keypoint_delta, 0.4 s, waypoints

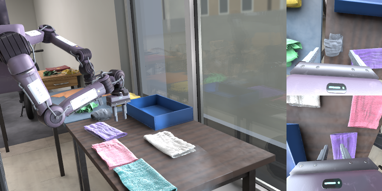R -152 452 1362, 0 100 0, -81 0 -58, 40. L -305 433 1643, 18 98 9, 45 0 -89, 100. Base. Camera 544, -2 25 97, 100 8 0

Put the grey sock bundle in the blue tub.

R499499500499500500499500500 L499499500 B508499501
